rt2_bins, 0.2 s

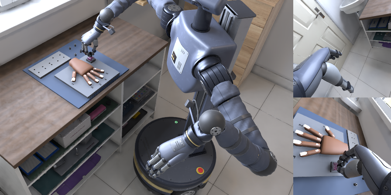R 452 -354 70, 0 0 -100, 98 19 0, 5, tips 16 37 124, 24 58 126, 6 57 126, -10 42 57, -22 41 51. L 350 458 232, 0 0 -100, -100 0 0, 96, tips 15 12 123, 21 -106 124, 4 -106 125, -13 -107 122, -28 -104 102. Base. Camera 622 865 1032, -27 -63 -73, -95 31 8

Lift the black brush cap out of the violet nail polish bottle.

0 129 128 128 128 126 182 255 128 128 128 128 128 128 128 128 128 128 128 128 128 128 128 128 128 128 128 128 128 0 128 128 128 128 128 128 128 128 128 128 128 128 128 128 128 128 128 128
